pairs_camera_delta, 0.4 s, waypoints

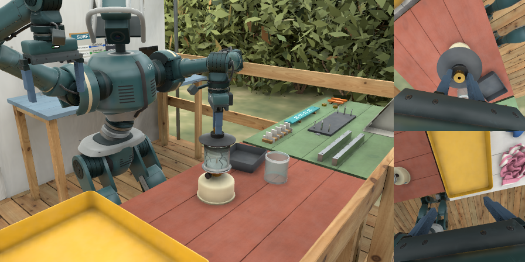R -331 -93 804, 0 93 36, -66 27 -70, 110. L 66 -10 1087, 0 93 36, -12 -35 93, 33. Base. Camera 632, 0 -93 -36

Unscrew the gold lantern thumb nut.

R: position x=+0 y=+0 z=+0 | L: position x=+0 y=+1 z=+0 rotation rx=+0.1 ry=+45.1 rz=+17.6 | base forward=+0 left=+0 turn_left=+0.0
